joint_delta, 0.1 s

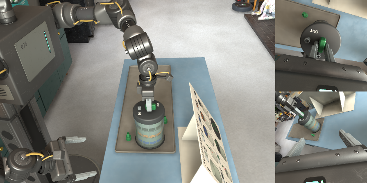R joints -8 66 12 131 -49 1 -83, 448 -322 239, 57 66 -49, 55 -75 -37, 110. L joints 101 -7 -110 63 -76 19 170, 586 1 199, 0 0 -100, 17 -99 0, 21. Torso joints 782. Camera 779 -793 901, -23 76 -60, 97 24 -6

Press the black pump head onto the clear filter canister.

R502499496498500499499500 L502498499495498505496508
